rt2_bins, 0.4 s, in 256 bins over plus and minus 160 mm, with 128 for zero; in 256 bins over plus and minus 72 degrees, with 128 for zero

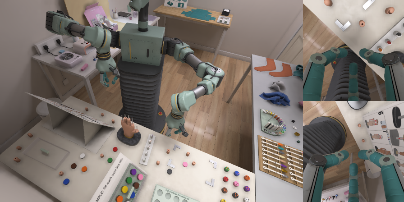R 435 -97 316, 0 0 -100, 32 -95 0, 23, tips 0 -19 146, 17 9 146, -17 10 146. L 561 272 145, -1 0 -100, 89 -46 -1, 28, tips 0 22 147, 19 -11 147, -19 -11 147. Base. Camera 1009 195 844, -68 -7 -73, -16 99 6

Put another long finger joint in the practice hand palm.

0 126 125 130 128 128 128 215 128 128 128 128 128 128 128 128 128 160 132 86 128 128 134 205 128 128 128 128 128 128 128 128 128 128 128 128
